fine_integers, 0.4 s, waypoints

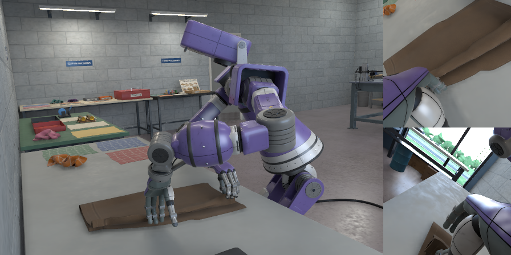R 188 258 840, -10 21 -97, -41 88 24, 40, tips 15 19 124, 21 74 125, 4 75 125, -13 75 122. L 398 434 847, -13 28 -95, -40 86 31, 96, tips 15 12 123, 21 -104 125, 4 -106 126, -13 -107 122. Base. Camera 362 1250 1257, -6 -98 -18, -100 7 -5
18785,25762,83997,6703,-29942,-3577,4025,1461,1942,12440,2108,7448,12528,405,7484,12528,-1259,7544,12169,39760,43412,84727,6528,-29703,-4678,9600,1475,1232,12289,2112,-10371,12490,378,-10592,12570,-1290,-10685,12163,0,0,0

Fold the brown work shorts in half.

19956,25283,84397,6656,-29652,-4682,5588,1453,964,12442,2111,8359,12531,403,8376,12532,-1261,8406,12169,39785,43396,84801,6527,-29702,-4684,9600,1478,1218,12355,2116,-10533,12475,383,-10591,12571,-1283,-10674,12167,-22,52,0
